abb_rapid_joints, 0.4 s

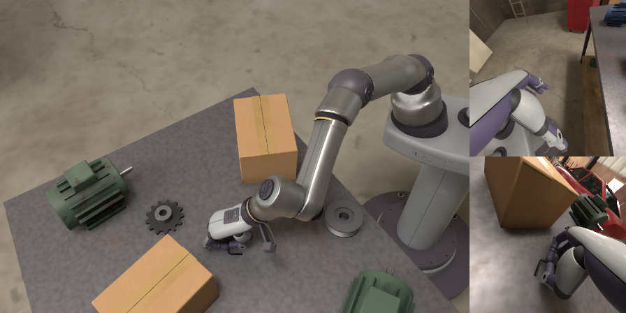R joints 10 50 62 -65 59 92, 663 -516 -5, 0 -3 -100, 31 -95 3, 0, tips 17 42 113, 24 56 113, 6 31 82, -11 27 72. L joints -50 23 72 141 -105 -44, 359 6 268, 27 -29 -92, -10 -96 27, 106, tips 17 12 136, 28 -115 137, 5 -116 138, -18 -116 134. Camera 1057 -247 944, -54 -30 -78, -38 92 -9
T_ROB_R: MoveAbsJ [10.3,50.4,62.3,-65.4,59.4,91.6], vmax, fine, tool0;
T_ROB_R: g_MoveTo 0.0;
T_ROB_R: Set_thumb [17.2,41.8,112.8];
T_ROB_R: Set_index [23.6,56.5,112.8];
T_ROB_R: Set_middle [5.5,30.9,82.2];
T_ROB_R: Set_ring [-10.9,27.2,72.5];
T_ROB_L: MoveAbsJ [-50.5,22.6,72.3,140.8,-104.5,-44.1], vmax, fine, tool0;
T_ROB_L: g_MoveTo 105.6;
T_ROB_L: Set_thumb [16.5,12.1,135.8];
T_ROB_L: Set_index [28.4,-114.9,137.3];
T_ROB_L: Set_middle [5.5,-115.6,137.8];
T_ROB_L: Set_ring [-17.6,-116.1,133.8];

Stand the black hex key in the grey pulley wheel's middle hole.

T_ROB_R: MoveAbsJ [9.8,49.9,60.5,-64.2,60.8,89.5], vmax, fine, tool0;
T_ROB_R: Set_thumb [17.7,45.2,109.8];
T_ROB_R: Set_index [23.6,53.1,110.6];
T_ROB_R: Set_middle [5.5,31.4,79.5];
T_ROB_R: Set_ring [-10.9,28.1,69.9];
